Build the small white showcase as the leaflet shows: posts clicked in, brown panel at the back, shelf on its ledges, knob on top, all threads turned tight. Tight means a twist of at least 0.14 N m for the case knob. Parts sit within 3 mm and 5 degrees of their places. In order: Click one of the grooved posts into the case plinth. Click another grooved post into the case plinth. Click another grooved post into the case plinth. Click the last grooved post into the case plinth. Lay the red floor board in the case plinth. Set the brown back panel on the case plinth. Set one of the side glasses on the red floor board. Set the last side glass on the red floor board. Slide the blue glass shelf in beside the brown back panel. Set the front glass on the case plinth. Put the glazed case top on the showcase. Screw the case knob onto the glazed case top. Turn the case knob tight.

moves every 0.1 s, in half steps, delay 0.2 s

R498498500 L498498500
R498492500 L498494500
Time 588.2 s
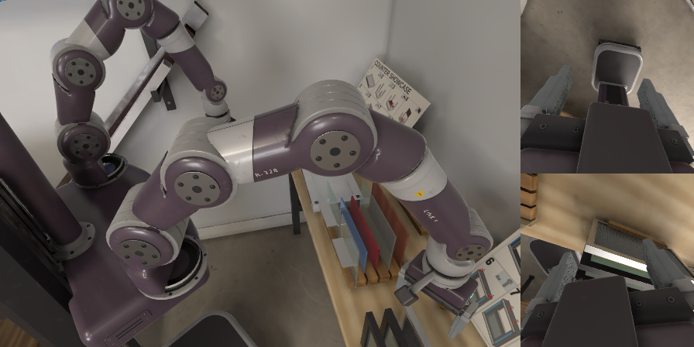C539 R563661327500600500564500423094e515553330 L458649448499600500564500423094e428532431

R496480501e500482500 L498482500e500484500
R496464501e500466500 L496466501e502466502
R498452500e500456500 L496452501e500456500
R496448499e498454500 L496448499e496454497
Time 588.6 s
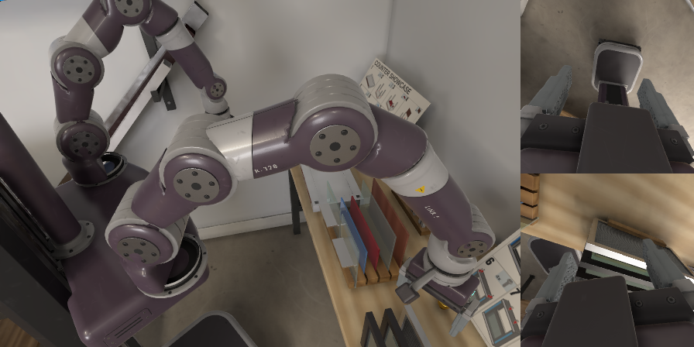C539 R563656327500600500564500423094e514549330 L459645448499600500564500423094e428528431

R496452501e498456502 L498452500e498456498
R498456502e500460500 L498458500e502460500
R498458500e502462500 L498460502e502462502
R498458500e500460500 L498460502e500460500
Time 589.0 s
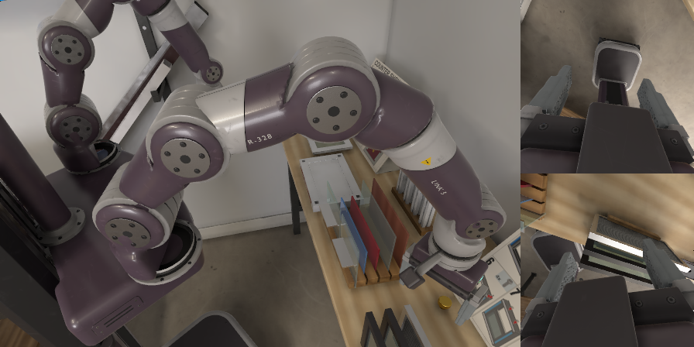C539 R563646327500600500564500423094e514539330 L458635448499600500564500423094e427518431

R498464500e502464500 L498464500e504464503
R496478501e504476501 L496478499e509476506
hold
hold
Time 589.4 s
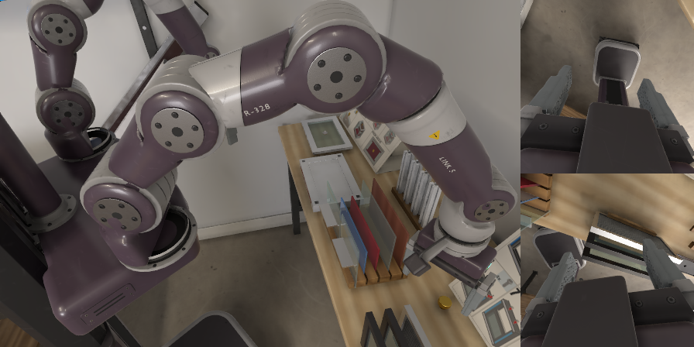C539 R563639327500600500564500423094e515532330 L458628448499600500564500423094e428510431

hold
hold
hold
B502501500
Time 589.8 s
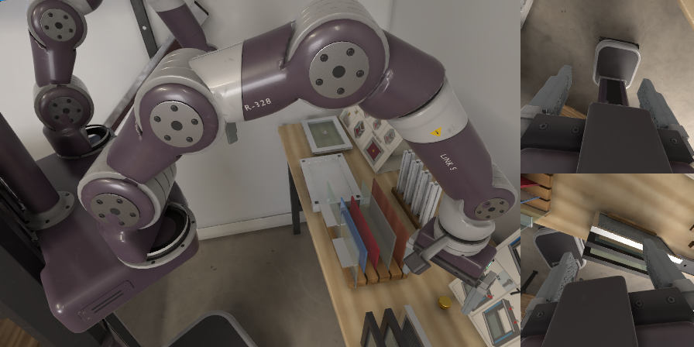C539 R563639327500600500564500423094e515532330 L458628448499600499564500423094e428510431

B509505500
B519511500
R501498506 B528516500
B536521500
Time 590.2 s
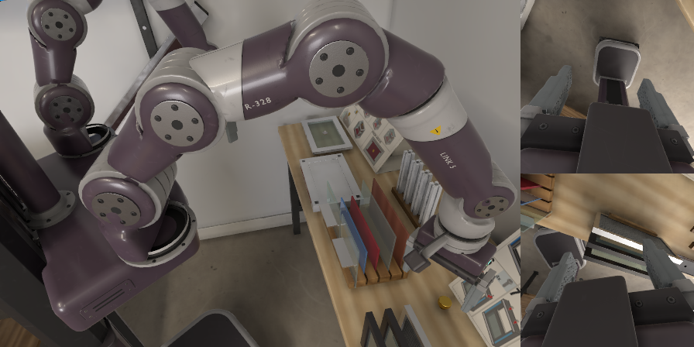C539 R564639330501600500564500423094e516531334 L460627452499600500564501423094e430510436

B544525500
B550528500
B553530500
B555531500
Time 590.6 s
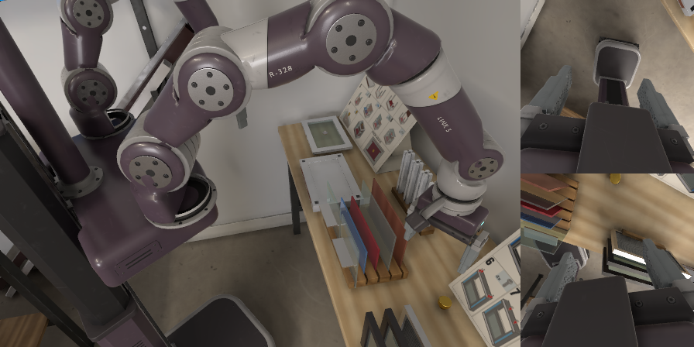C539 R573639352500600500564500423094e524531355 L467628473499600500564500423094e438510456

B556532500
B555531500
B552529500
B547526500
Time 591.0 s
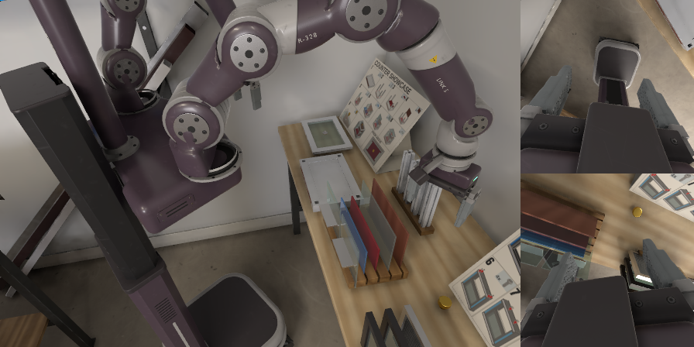C539 R584639382500600500564500423094e534532381 L479628503499600499564500423094e448510483

B541523500
B533519500
B524514500
B515509500
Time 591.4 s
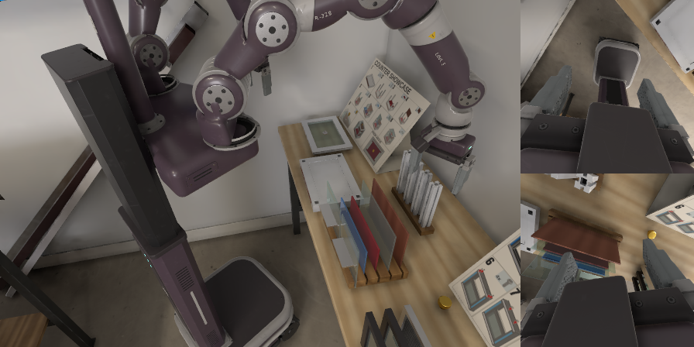C539 R591639398500600500564500423094e542531401 L486628520499600499564500423094e455510502

hold
hold
R498500498500498500500 L495498493 B500500500
R501504514500492500500 L488498490
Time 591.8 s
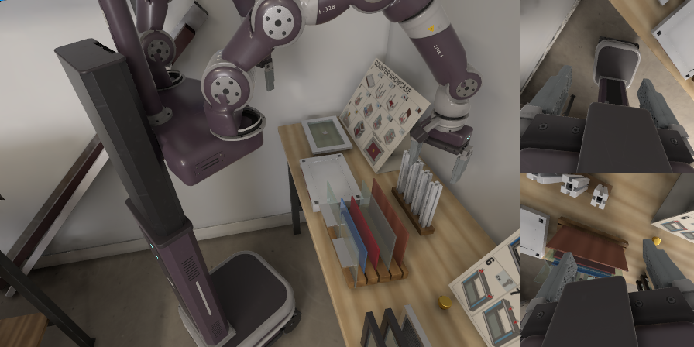C539 R592639402500600500564500423094e543531405 L487628524499600499564500423094e457510506

R504508533500484500500 L479500484
R503512547500474500500 L463500469
R502514555500466500500 L448498452
R501516557500462498500 L439498444
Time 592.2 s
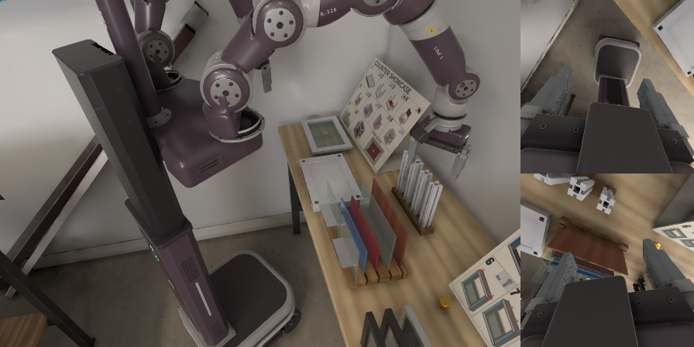C539 R593641408500600500573500431094e544533409 L482628519499600500564500423094e455508504

R504516556500464498500 L443498446
R505518558502464500500 L453498459
R505518562502464500500 L468498474
R505518562500464498500 L484500487
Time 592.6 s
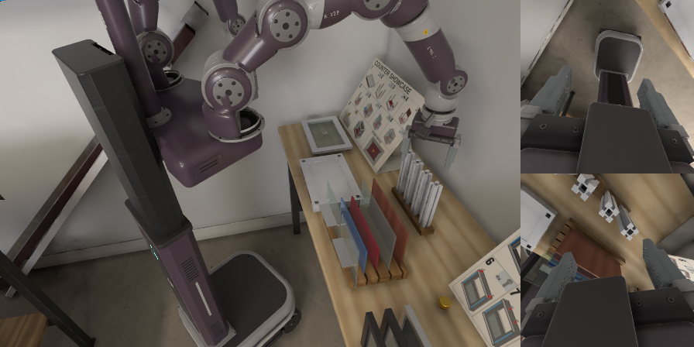C539 R594645421500600500589500455094e546538416 L470627508499600500564501423094e450504498

R505518560500464498460
R503518558502464500460
R503516558502464500471
R505516558500464498500
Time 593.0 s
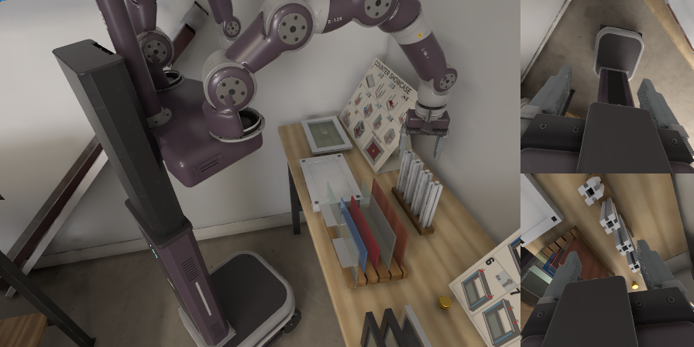C539 R596650435499600500598500482054e548544424 L469628507499600500564500423094e449504498

R504518556500464498500
R503514549502470498500
R502508535502480498500
R499504518500490500500
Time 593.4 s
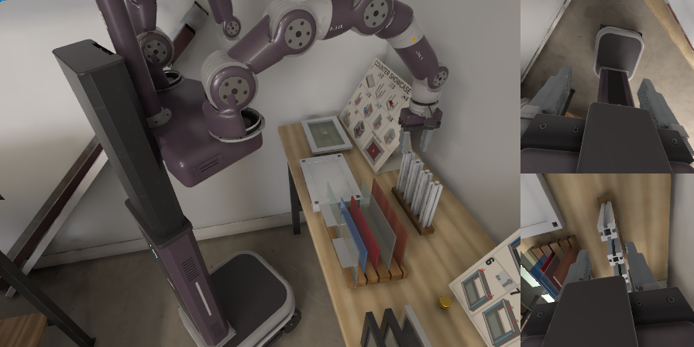C539 R597654447500600500600500508050e548550432 L469628507499600500564500423094e449504498

hold
hold
hold
hold
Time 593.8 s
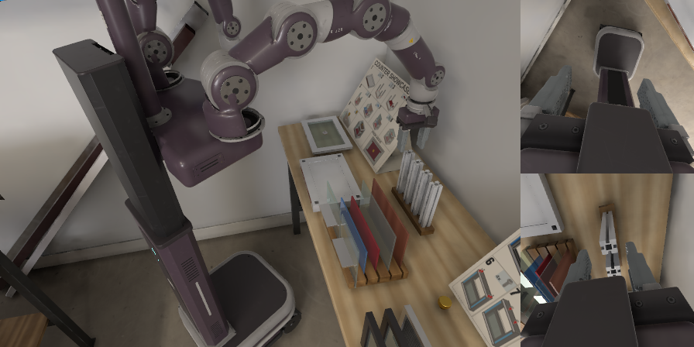C539 R597655449500600500599500512050e548551433 L469628506499600500564500423094e449504498

hold
R496494499 L496498501
hold
L496498499
hold
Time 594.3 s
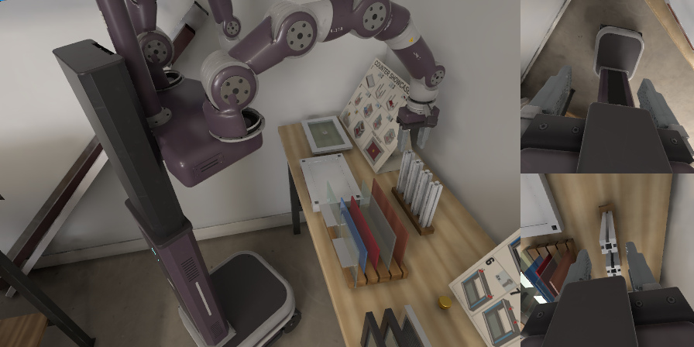C539 R597654449500600500599500512050e548551433 L469627507499600500564500423094e449504498

hold
R500512502500500498492
R502528502
R500548502
R498564502
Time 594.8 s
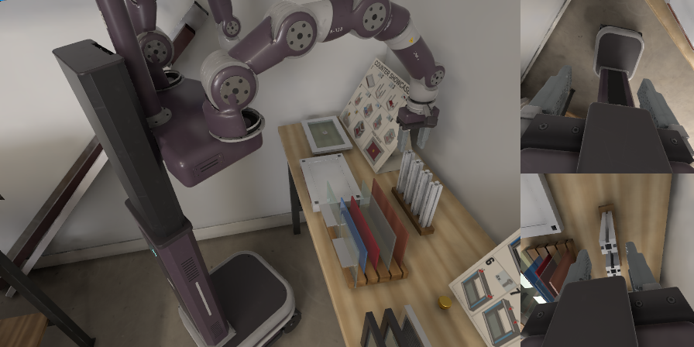C539 R597657449500600500599500512042e549553433 L469627507499600500564500423094e449504498

R498566500
R500556500
R498542500
R496524499
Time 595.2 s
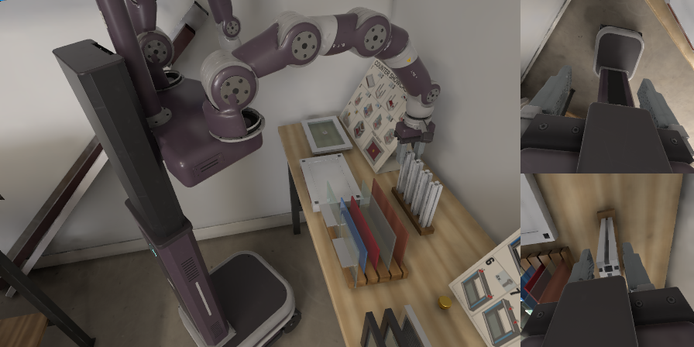C539 R598670450500600500599500512042e550566434 L469627507499600500564500423094e449504498

R496508499
hold
R498498500
R498498500500500498460
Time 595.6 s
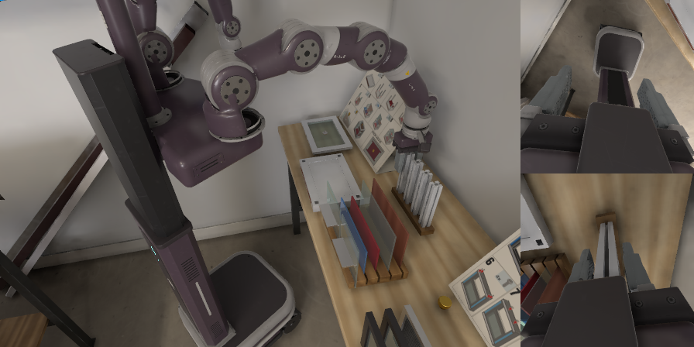C539 R598675450500600500599500512042e550569434 L469627507499600500564500423094e449504498

R498498500500500498460
R498498500500500500472
hold
R498492500
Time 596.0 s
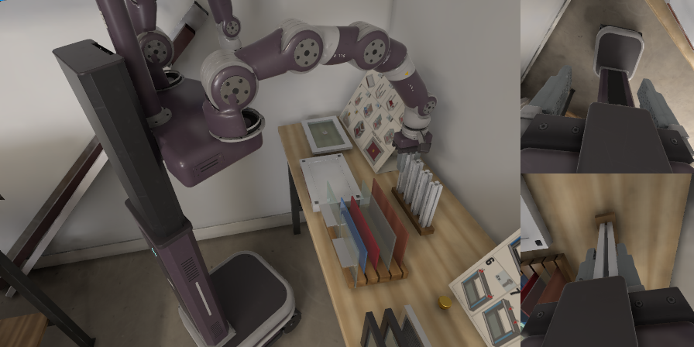C539 R598675450501600500599499512028e550569434 L469627507499600500564500423094e449504498

R498484500
R498472502
R498458502
R498450500
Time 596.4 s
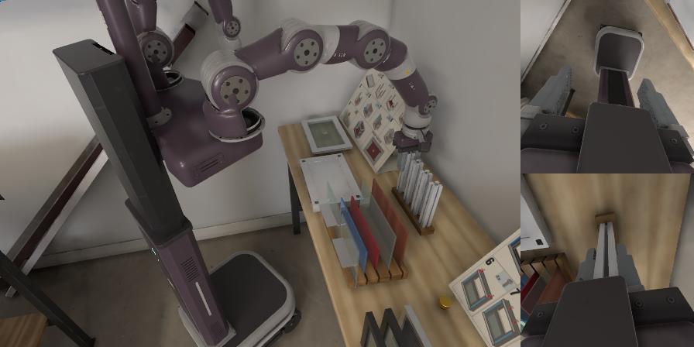C539 R598674449501600500599499512028e550566434 L469627507499600500564500423094e449504498

R496450499
R496458499
R498470500
R498480500
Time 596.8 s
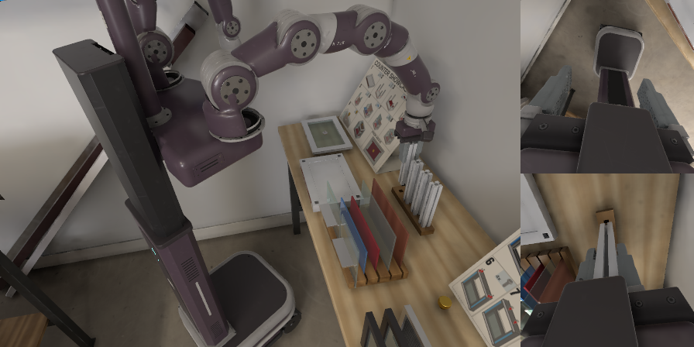C539 R598663450501600500599499512028e549557434 L469627507499600500564500423094e449504498

hold
hold
hold
hold
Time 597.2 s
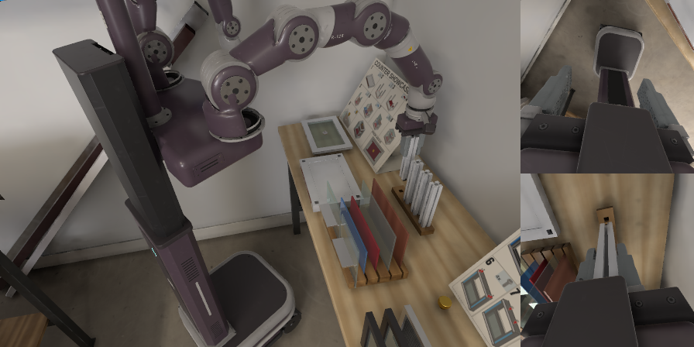C539 R598660450501600500599499512028e549556433 L469627507499600500564500423094e449504498

R486498508
R470498517
R450500529
R431500542
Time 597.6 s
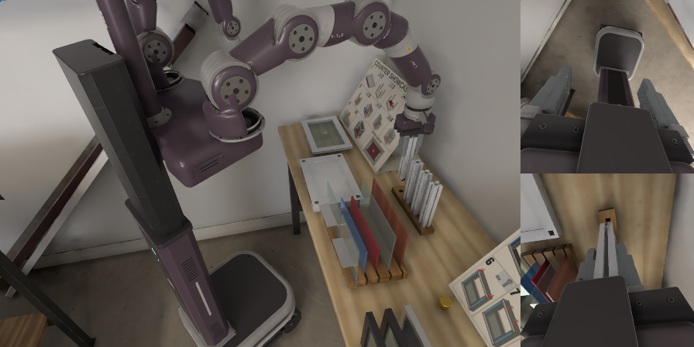C539 R595661451501600500599499512028e548554435 L469627506499600500564500423094e449504498

R419500550500502500500
R415500553
R413502553
R413502553
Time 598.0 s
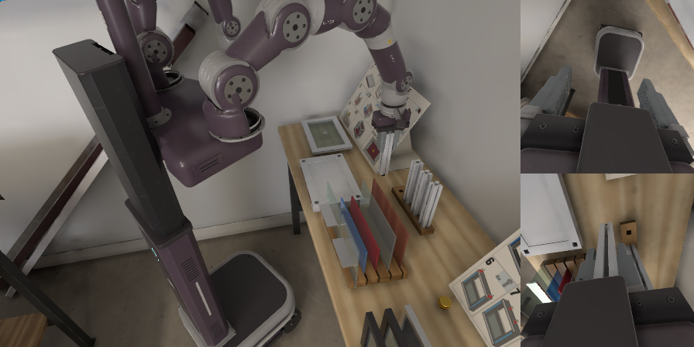C539 R579661462502600500599498511028e541548443 L468627507499600500564500423094e449504498

R413502553500502502500
R415502553
R415504553
R413504553
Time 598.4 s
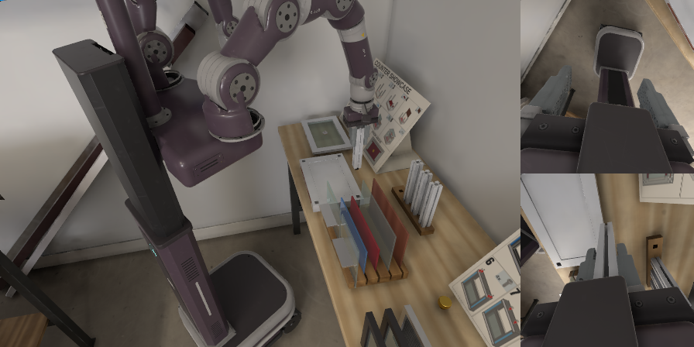C539 R560662474502600500599499510028e532544453 L468627507499600500564500423094e449504498

R415502553502502502500
R415502553
R415504553
R417504553
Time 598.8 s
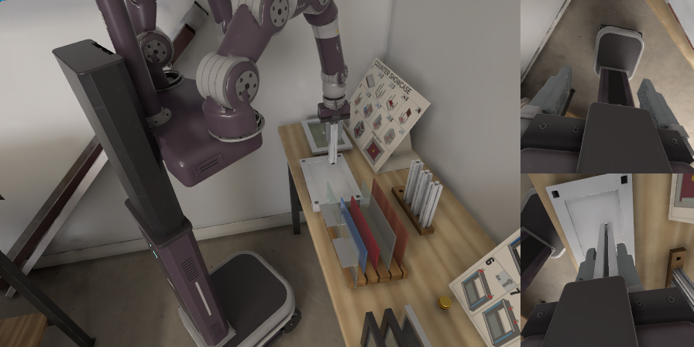C539 R541664486501600500600499509028e521543463 L468627507499600500564500423094e449504498

R419502550
R426504545
R452514530
R479520512
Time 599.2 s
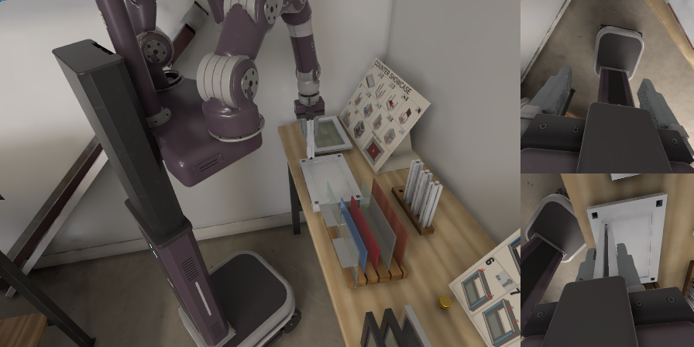C539 R523665498501600500600499509028e509544471 L468627507499600500564500423094e449504498

R493512503502502500500
R500502500
hold
hold
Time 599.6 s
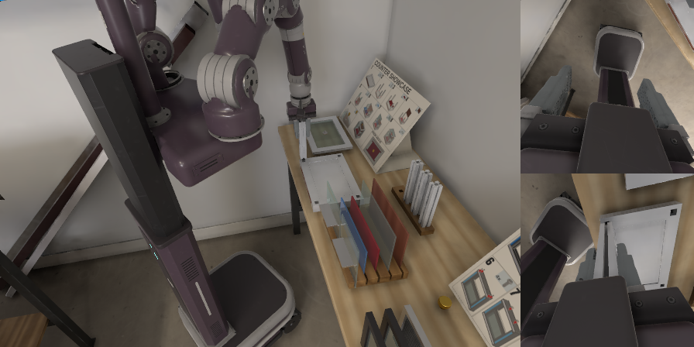C539 R521668499500600501600499509028e507547473 L468627507499600500564500423094e449504498

hold
R498500500
R500504500
R500506498
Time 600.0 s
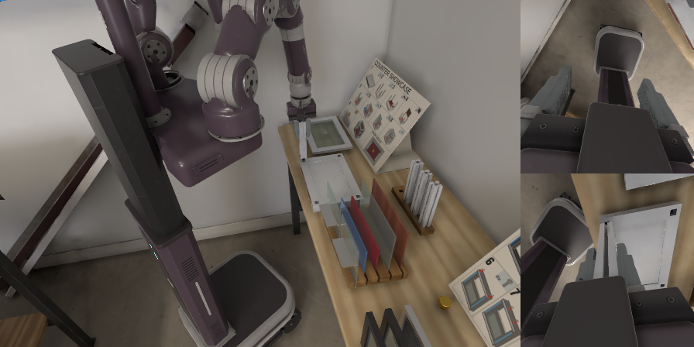C539 R520668500501600501600499509028e507547473 L468627507499600500564500423094e449504498

R500508498
R500508498500500500500
R500508498
R498508500
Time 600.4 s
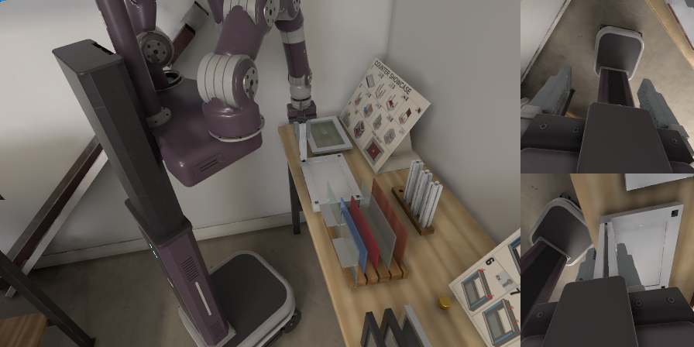C539 R521670500500600500600500509028e508549474 L468627507499600500564500423094e449504498

R498508498
R498508498
R498508498
R498508498
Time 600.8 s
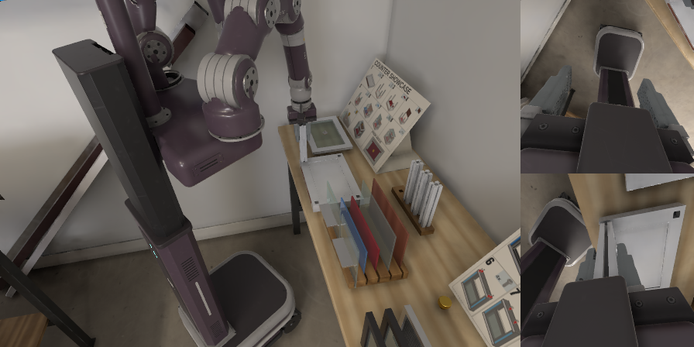C539 R521672500501600501600499509028e508551474 L468627507499600500564500423094e449504498

R498512498
R498514498
R498518498
R498498498
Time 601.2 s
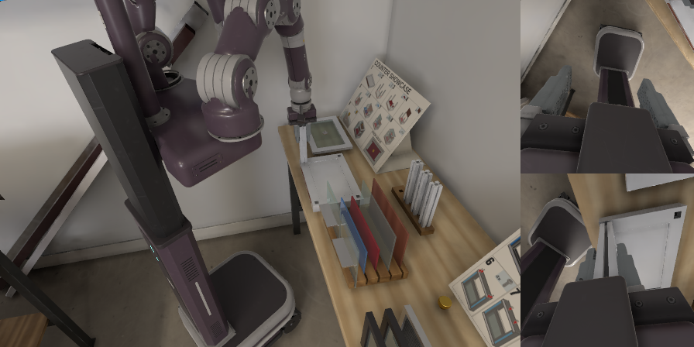C539 R521673500500600500600500509028e508552474 L468627507499600500564500423094e449504498

hold
R500498500
hold
hold
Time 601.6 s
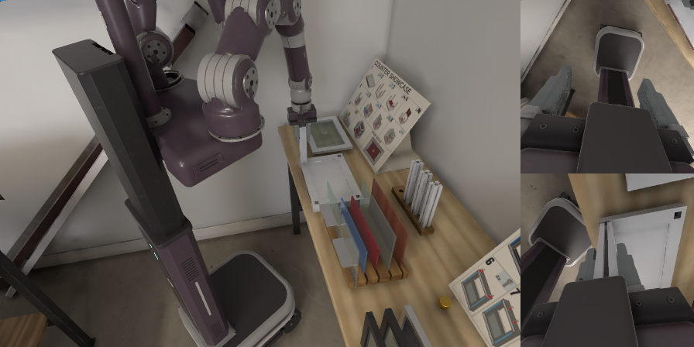C539 R521673500500600500600500509028e508552474 L468628507499600499564500423094e449504498

hold
R498496500
hold
hold
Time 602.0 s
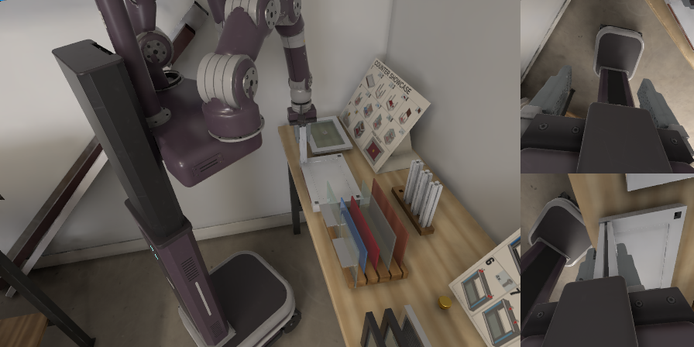C539 R521673500500600500600500509028e508552474 L468627507499600500564500423094e449504498

hold
hold
R500496498500500500516
hold
hold
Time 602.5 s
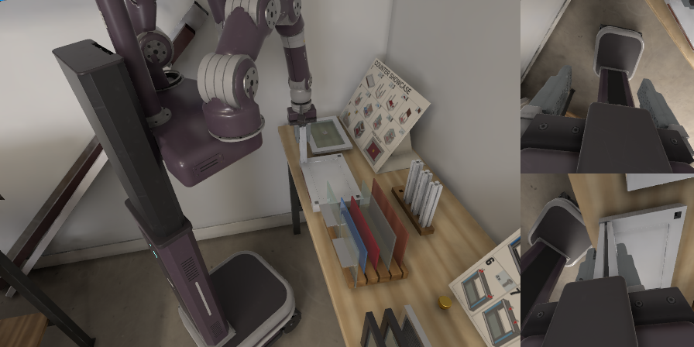C539 R521673500500600501600500509029e508552474 L468627507499600500564500423094e449504498

R498498498
R498490498
R498476498
R498452498
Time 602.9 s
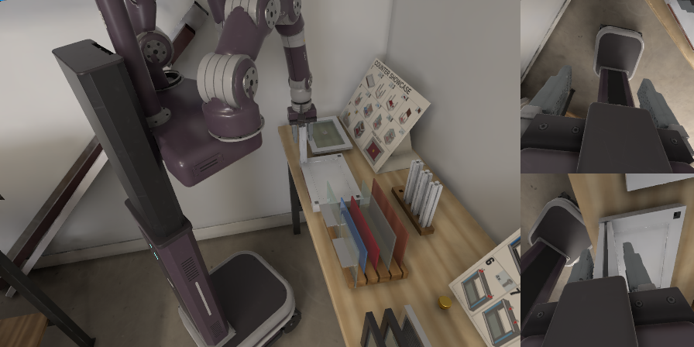C539 R521672500500600500600500509044e508551474 L468627507499600500564500423094e449504498

R498424498
R503408494500500500506
R512404488
R532428471
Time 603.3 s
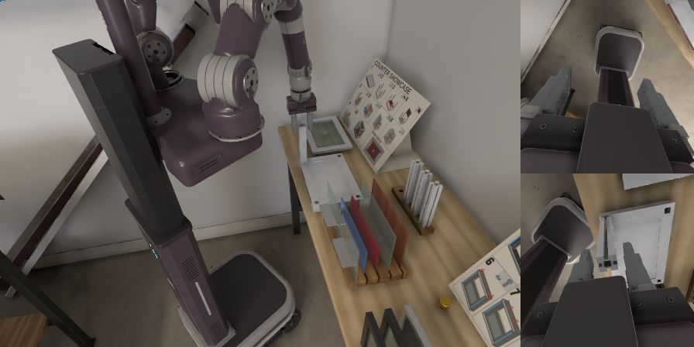C539 R521657499501600501600499509044e506538470 L468627507499600499564500423094e449504498

R560466450
R579494438
R584504432498498500500
R584506430498498500500
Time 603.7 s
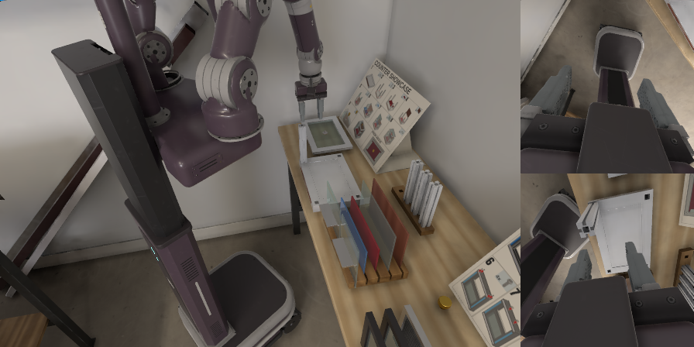C539 R533647490500600501600500509050e513530461 L468627507499600499564500423094e449504498

R582508430
R580508432
R582506432498498498500
R582508430
